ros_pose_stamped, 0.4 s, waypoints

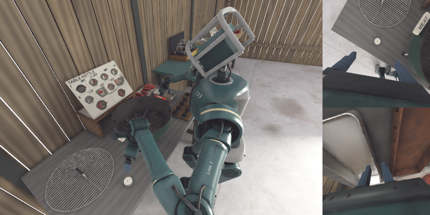R 468 -590 44, 38 -18 -91, 44 90 0, 30. L 390 304 300, 30 0 -95, -1 -100 0, 110. Base. Camera 150 637 856, 21 -77 -61, -98 -21 -7
right_pose: {position: {x: 0.4676, y: -0.5901, z: 0.0441}, orientation: {x: 0.219, y: 0.952, z: -0.047, w: 0.210}}
right_gripper: {position: 0.0299}
left_pose: {position: {x: 0.3899, y: 0.3043, z: 0.3005}, orientation: {x: -0.988, y: 0.004, z: -0.153, w: 0.001}}
left_gripper: {position: 0.1100}
base: {forward: 0.0000, left: 0.0000, turn_left: 0.000}

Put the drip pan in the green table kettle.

right_pose: {position: {x: 0.4678, y: -0.5902, z: 0.0318}, orientation: {x: 0.219, y: 0.952, z: -0.048, w: 0.210}}
right_gripper: {position: 0.0000}
left_pose: {position: {x: 0.3900, y: 0.3043, z: 0.3004}, orientation: {x: -0.988, y: 0.004, z: -0.153, w: 0.001}}
base: {forward: -0.0002, left: -0.0001, turn_left: 0.000}
